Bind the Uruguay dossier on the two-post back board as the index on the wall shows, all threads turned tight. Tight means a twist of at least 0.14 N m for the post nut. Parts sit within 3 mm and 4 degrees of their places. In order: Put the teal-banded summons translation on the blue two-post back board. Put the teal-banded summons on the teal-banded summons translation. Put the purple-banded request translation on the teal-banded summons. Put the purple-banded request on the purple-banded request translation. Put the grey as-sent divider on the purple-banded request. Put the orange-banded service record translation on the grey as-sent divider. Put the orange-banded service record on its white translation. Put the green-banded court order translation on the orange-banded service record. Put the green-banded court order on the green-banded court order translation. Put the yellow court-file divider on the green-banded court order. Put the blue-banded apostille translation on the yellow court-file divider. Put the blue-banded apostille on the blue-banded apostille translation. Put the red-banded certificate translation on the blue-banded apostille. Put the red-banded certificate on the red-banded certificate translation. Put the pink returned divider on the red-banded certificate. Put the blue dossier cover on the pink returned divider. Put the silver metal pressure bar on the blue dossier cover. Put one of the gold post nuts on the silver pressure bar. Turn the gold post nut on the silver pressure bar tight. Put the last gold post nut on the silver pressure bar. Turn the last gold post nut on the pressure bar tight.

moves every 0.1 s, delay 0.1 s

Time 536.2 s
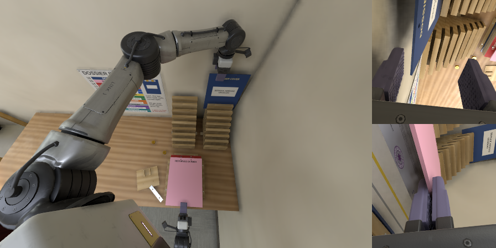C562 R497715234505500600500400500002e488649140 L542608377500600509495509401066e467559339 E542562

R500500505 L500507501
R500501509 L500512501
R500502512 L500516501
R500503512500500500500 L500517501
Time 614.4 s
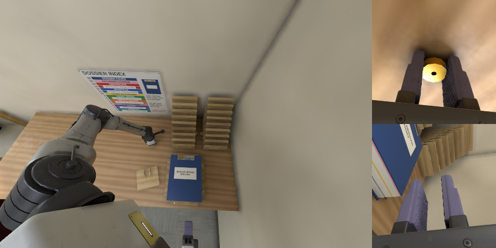C562 R503698215505509600500400509020e489634114 L435736334500600500531500405025e398619319 E542562

L500484500500499500500
L501472500500493500500
L503462499500486500500
L508461494500474500500
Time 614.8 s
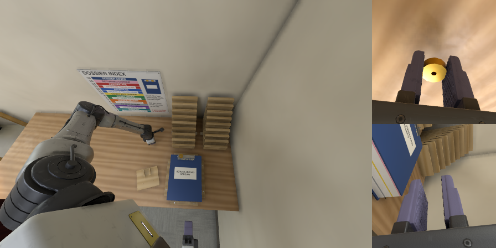C562 R503698215505509600500400509020e489634114 L436727334500600500538500408025e394614320 E542562

L514467488500463500500
L523477481500456500500
L530487475500453500500e503508497
L536494471499452500500
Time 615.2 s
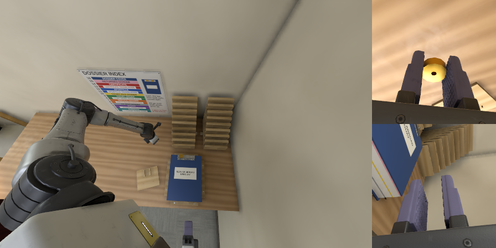C562 R503698215505509600500400509020e489634114 L441715329500600501576500435025e388608320 E542562

L538496470500451500500
L539497472500451500500
L541498475500452500500
L543499480500452500500
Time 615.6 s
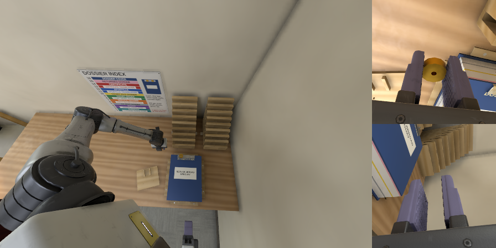C562 R503698215505509600500400509020e489634114 L459713315500600500599500511025e392618317 E542562

L545500483500452499500e525532487
L546500486500452499500e529532486
L547500487500451500500e531533482
L547501486500451500500e532538471
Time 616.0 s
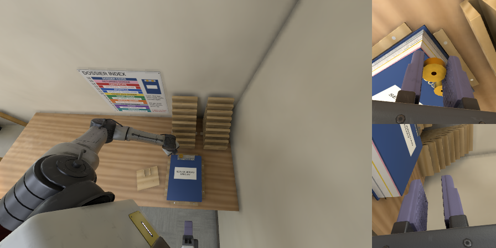C562 R503698215505509600500400509020e489634114 L479713308500600500567500574025e403631311 E542562

L547501487501453500500e533546453
L544501487501457500500e535546441
L539502488500462500500e539540437
L529503492500474500500e534528448
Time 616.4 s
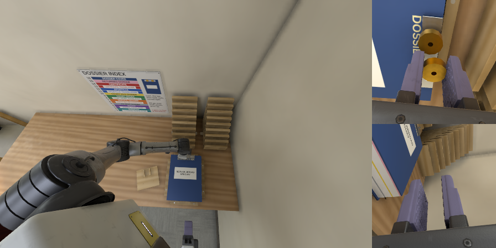C562 R503698215505509600500400509020e489634114 L497713303500600500513500599025e417650293 E542562

L518503495501486500500e524516464
L508501498501494500500e512507482
hold
L500500501
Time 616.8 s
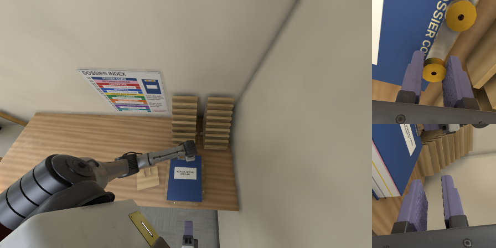C562 R503698214505509600500400509020e489634114 L506714300500600500486500599025e428658277 E542562

hold
hold
L503501501
L505503501e508503493
L507505501e511504490
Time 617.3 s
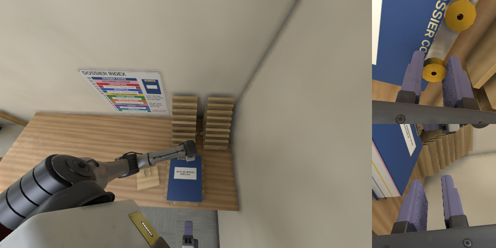C562 R503698215505509600500400509020e489634114 L506714301500600500486500599025e428658277 E542562

L508506500e512503491
L506506501e510502492
L503506501e507502492
L500505500e505502492
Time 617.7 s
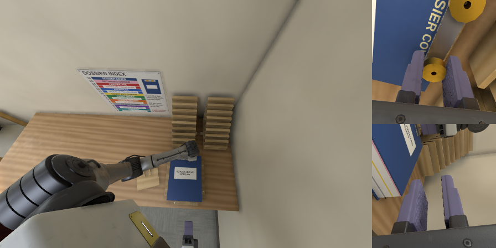C562 R503698215505509600500400509020e489634114 L509717301500600500486500599025e433659273 E542562

L500503500500503500500e504502491
L500502500500523500500e501501497
L501500500500544500500
L501500500500554500500
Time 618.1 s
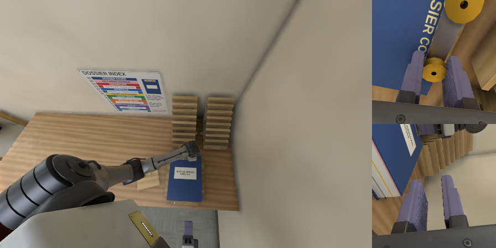C562 R503698215505509600500400509020e489634114 L509718301500600500500500600025e434660270 E542562

L501500500500556500500
L501500500500556500500e493488534
L501500500500555500500
L501500500500555500500
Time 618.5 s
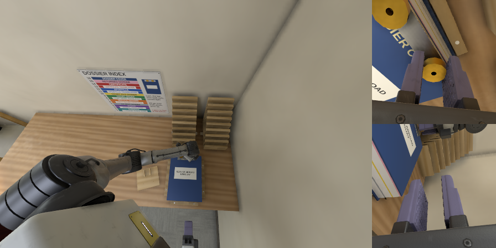C562 R503698215505509600500400509020e489634114 L509718301500600500574500568025e431656282 E542562

L501500500500556500500
L501500499500556500500e500486530
L501500499500556500500
L500500499500556500500
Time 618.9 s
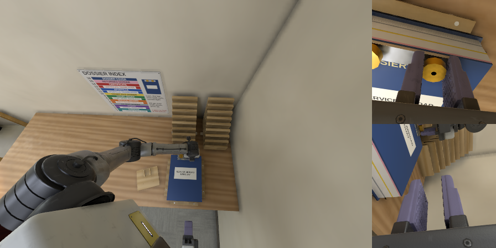C562 R503698215505509600500400509020e489634114 L509718301500600500600500491025e431650295 E542562

L500500499500555500500
L500500499500555500500
L500500499500556500500e507484522
L500500500500556500500
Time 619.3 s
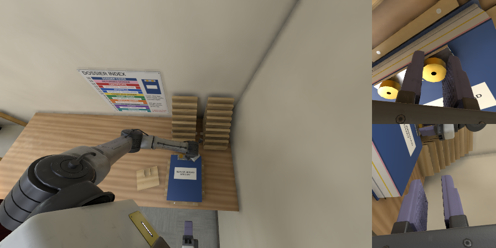C562 R503698215505509600500400509020e489634114 L509718301500600500560500420025e432644305 E542562

L500501500500556500500
L500500500500555500500
L500500500500555500500
L500500500500556500500
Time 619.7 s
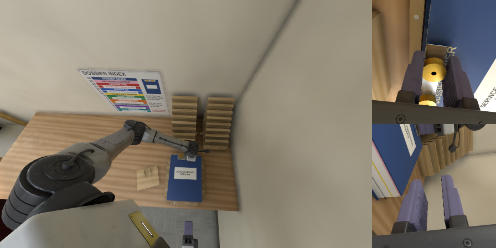C562 R503698215505509600500400509020e489634114 L509718301500600500481500402025e436638313 E542562

L500501500500556500500
L500500500500556500500e513484515
L500500500500556500500
L500500501500556500500
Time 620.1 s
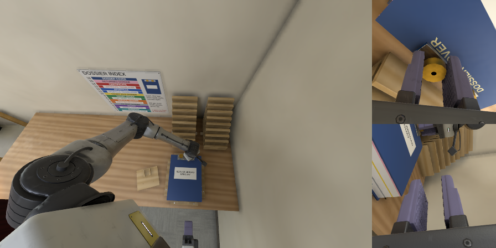C562 R503698215505509600500400509020e489634114 L509718301500600500420500440025e440632319 E542562

L500501501500556500500
L500500501500556500500
L500500501500555500500
L500500501500555500500
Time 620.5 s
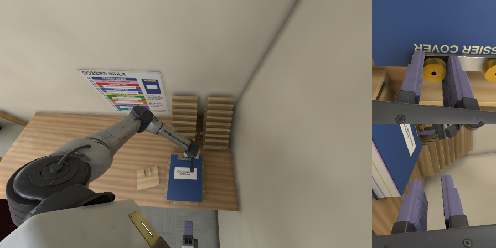C562 R503698215505509600500400509020e489634114 L509718301500600500404500529025e446626324 E542562

L500501501500556500500e518484508
L501500500500556500500
L501500500500553500500
L501500500500541500500
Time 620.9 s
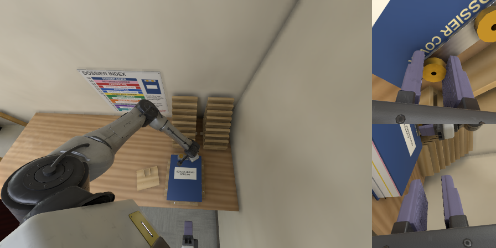C562 R503698215505509600500400509020e489634114 L509718301500600500458500591025e453619328 E542562

L501500500500526500500
L501500500500512500500
hold
hold
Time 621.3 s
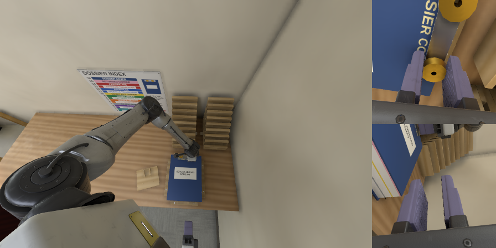C562 R503698215505509600500400509020e489634114 L509718301500600500499500600025e457616329 E542562

L501501500500500500510
L501501500500500500509
hold
hold
L500500500
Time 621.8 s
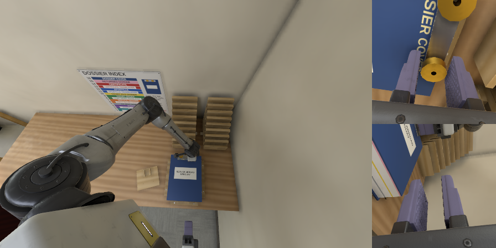C562 R503698215505509600500400509020e489634114 L509719301500600500500500600034e457616329 E542562

hold
L500500500500496500500
L500500500500477500500
L500499500500456500500
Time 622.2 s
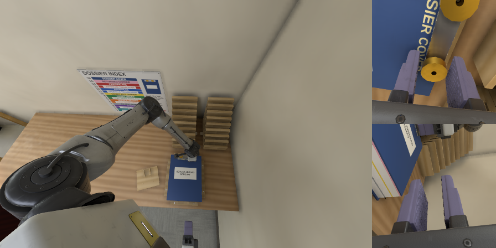C562 R503698215505509600500400509020e489634114 L509719301500600500493500600034e457616328 E542562

L499500500500446500500
L500500500500445500500
L500500500500445500500
L500500500501444500500e487513493
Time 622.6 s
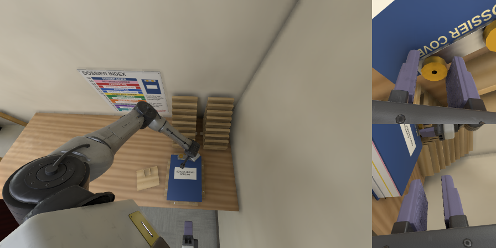C562 R503698215505509600500400509020e489634114 L509718301500600499424500565034e450622326 E542562

L500501499501444500500
L500500499500444500500
L499500500500444500500
L500500501500445500500
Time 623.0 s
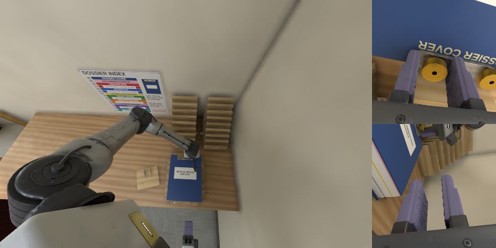C562 R503698215505509600500400509020e489634114 L509718301500600500401500487034e444628322 E542562

L500501500500445500500
L500501500500444500500
L500500499500444500500e491512487
L500500499500445500500
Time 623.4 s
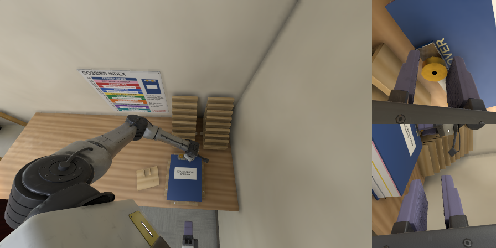C562 R503698215505509600500400509020e489634114 L509718301500600500444500417034e438634317 E542562

L501500500501445500500
L500501500500444500500
L500500500500444500500
L500500500500444500500
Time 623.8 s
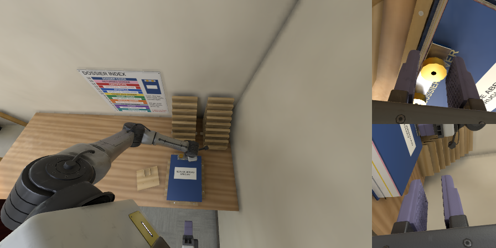C562 R503698215505509600500400509020e489634114 L509719301500600500523500403034e434640310 E542562

L500500500500445500500e494513482
L500500500501445500500
L500500500501444500500
L500500499500444500500
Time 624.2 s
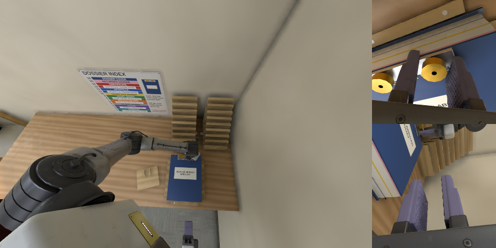C562 R503698215505509600500400509020e489634114 L509718301500600500588500452034e432646302 E542562

L500500499500444500500e498513476
L500500500500445500500
L500500500500445500500
L500501500501445500500
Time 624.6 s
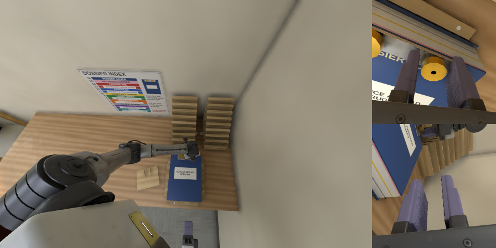C562 R503698215505509600500400509020e489634114 L509718301500600500597500523034e430653291 E542562

L500501500501444500500e505512471
L501500500500445500500
L501499500500449500500
L500500499500454500466
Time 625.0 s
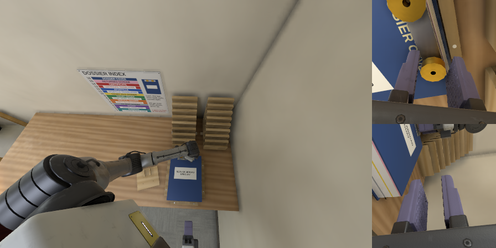C562 R503698215505509600500400509020e489634114 L509718301500600499539500592034e432658278 E542562

L500500499501469500500
L500500500501484500500
hold
L500500501500499500500
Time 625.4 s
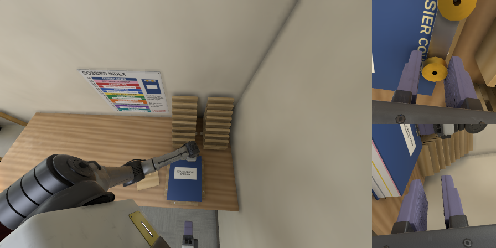C562 R503698215505509600500400509020e489634114 L509718301500600500500500600026e435660268 E542562

hold
hold
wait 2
L500500500500523500500
L501500500500546500500
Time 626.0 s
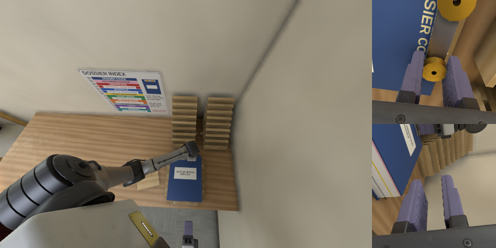C562 R503698215505509600500400509020e489634114 L509718301500600500500500600025e435660268 E542562

L501500500500555500500
L501500500500556500500
L501500500500556500500e494488534
L500500500500556500500
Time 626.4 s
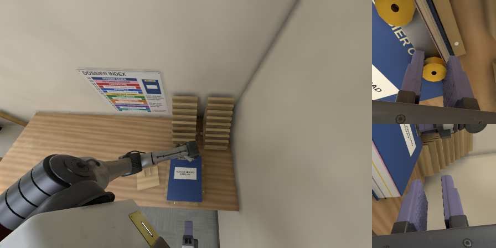C562 R503698215505509600500400509020e489634114 L509718301500600500560500580025e432657280 E542562

L500500500500556500500
L500500500500556500500
L500500500500556500500e502486529
L500500500500556500500
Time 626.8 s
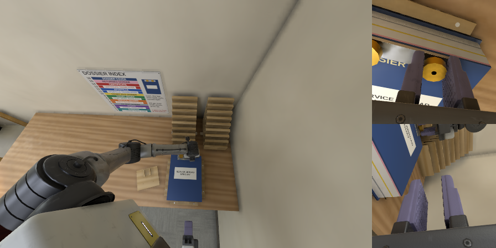C562 R503698215505509600500400509020e489634114 L509718301500600500600500498025e430652293 E542562

L500500500500555500500
L500500500500555500500
L500500500500556500500
L500500500500556500500e507484522
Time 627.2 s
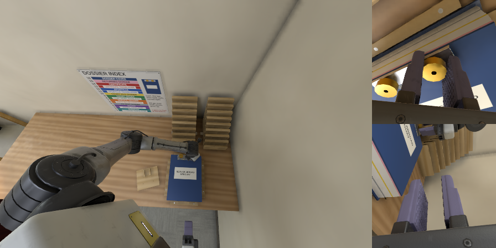C562 R503698215505509600500400509020e489634114 L509718301500600500565500424025e432645303 E542562

L500500500500555500500
L500500500500556500500
L500500500500556500500
L500500500500556500500
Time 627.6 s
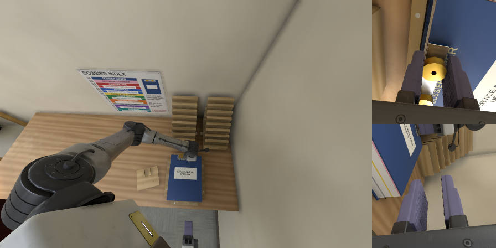C562 R503698215505509600500400509020e489634114 L509718301500600500498500400025e435639312 E542562

L500500500500555500500
L500500500500555500500e512484515
L500500500500556500500
L500500500500556500500
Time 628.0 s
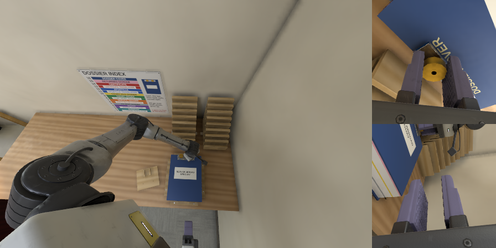C562 R503698215505509600500400509020e489634114 L509718301500600500418500443025e440633318 E542562

L500500500500556500500
L500500500500556500500
L500500500500555500500
L500500500500556500500
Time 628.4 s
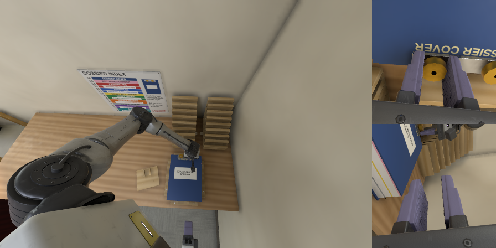C562 R503698215505509600500400509020e489634114 L509719301500600500403500523025e445627323 E542562

L500500500500556500500
L500500500500555500500e519483509
L500500500500556500500
L500500500500552500500
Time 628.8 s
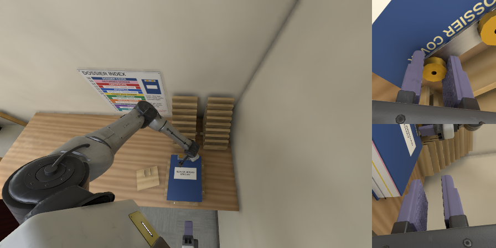C562 R503698215505509600500400509020e489634114 L509719301500600500452500588025e452620327 E542562

L500500500500532500500
L500500500500511500500
hold
hold
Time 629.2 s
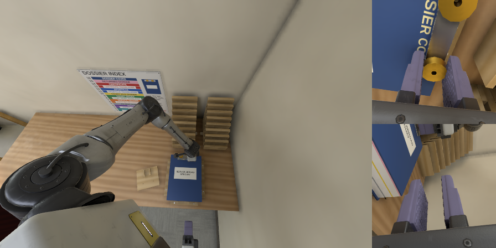C562 R503698215505509600500400509020e489634114 L509718301500600500500500600025e456616329 E542562

L500500500500500500510
L500500500500500500509
hold
hold
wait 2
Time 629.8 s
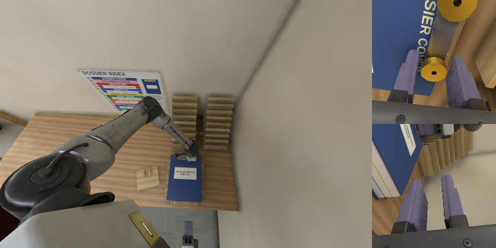C562 R503698215505509600500400509020e489634114 L509718301500600500500500600034e456616329 E542562

L500500500500487500500
L500500500500465500500
L500500500500450500500
L500500500500445500500
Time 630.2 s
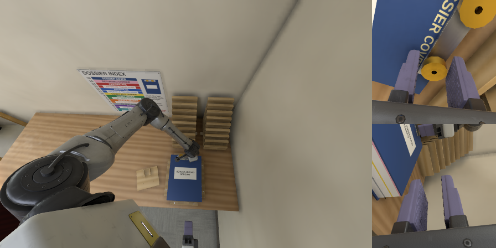C562 R503698215505509600500400509020e489634114 L509718301500600500476500597034e454618328 E542562

L500500500500444500500
L500501500500445500500
L500501500500445500500
L500500500500444500500
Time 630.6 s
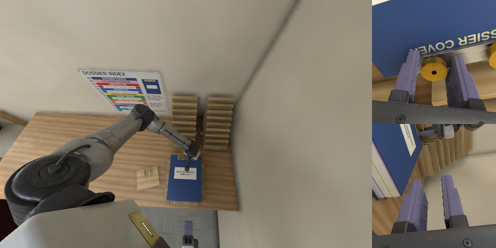C562 R503698215505509600500400509020e489634114 L509718301500600500408500538034e447625324 E542562

L500500500500444500500
L500500500500444500500e489512490
L500500500500445500500
L500500500500445500500
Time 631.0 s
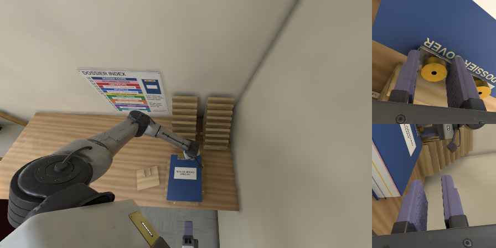C562 R503698215505509600500400509020e489634114 L509718301500600500406500466034e441631320 E542562

L499501499500444500500
L500500499501444500500
L501500500500445500500
L501500500500445500500
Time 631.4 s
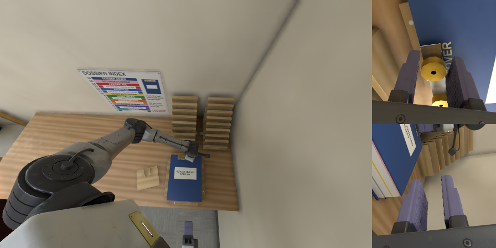C562 R503698215505509600500400509020e489634114 L509718301500600500472500404034e436637314 E542562

L500500500500444500500e493513484
L500500499500444500500
L500500500500445500500
L500501500500445500500
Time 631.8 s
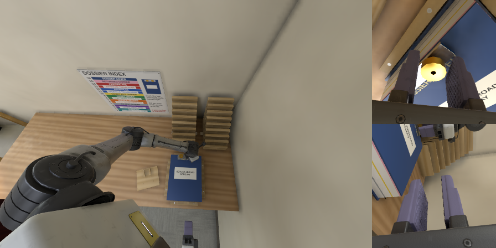C562 R503698215505509600500400509020e489634114 L509718301500600500552500415034e433643306 E542562

L500501500500444500500
L500500500501444500500e497513478
L500500500501445500500
L500500500500445500500
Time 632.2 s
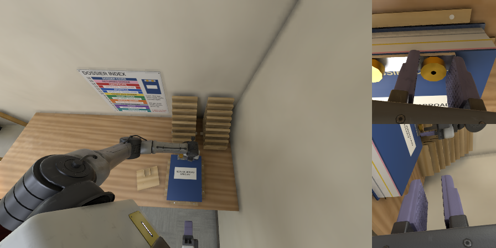C562 R503698215505509600500400509020e489634114 L509719301500600500598500482034e431649297 E542562

L500500499500445500500
L500500500500445500500e502512473
L500500500500444500500
L500500500501444500500
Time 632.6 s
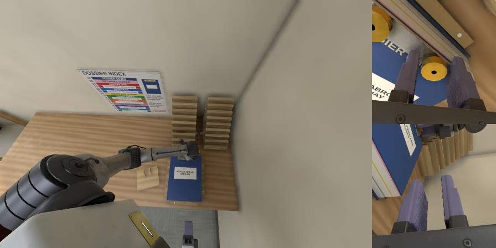C562 R503698215505509600500400509020e489634114 L509718301500600500579500561034e431655285 E542562

L500500499500447500500e508510469
L501500499500450500500
L500500501501461501466
L500500500501477500500
